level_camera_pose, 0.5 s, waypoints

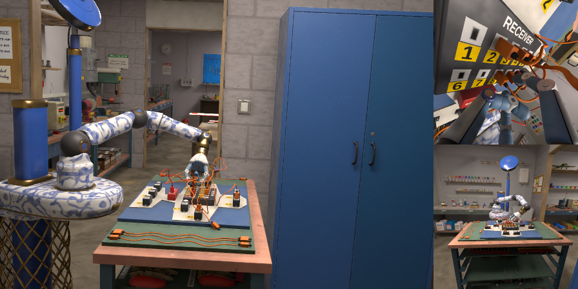R -75 458 1786, -12 71 -70, -2 -70 -71, 32, tips 0 28 101, 20 11 145, -19 11 145. Base. Camera 555, 1 15 99, 100 -4 0
R481615696488571430498430429032t500500500i500500500m500500500 B500500500

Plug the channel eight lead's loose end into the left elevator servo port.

R482613698488571431497430429034t500501501i500500501m500501501
